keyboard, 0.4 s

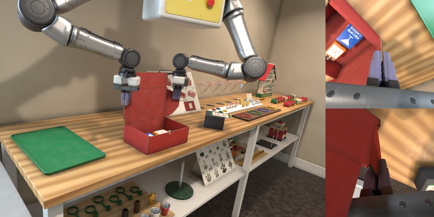R 92 228 1102, 0 100 0, 4 0 100, 2. L -126 228 898, 0 100 0, -99 0 13, 2. Base. Camera 1281, 3 26 97, 99 -11 0

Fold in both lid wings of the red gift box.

R> a1 f1 s16 i1 e16 j1 x2 L> d14 w1 q17 x2
